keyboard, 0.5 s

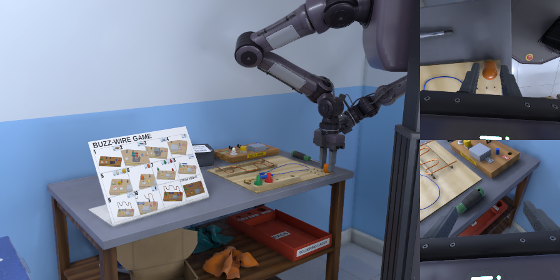R 439 371 1649, -84 54 7, 9 0 100, 110. L 407 432 1421, 0 100 0, 40 0 -92, 34. Base. Camera 459, 0 23 97, 100 0 0

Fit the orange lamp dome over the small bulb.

L> x18
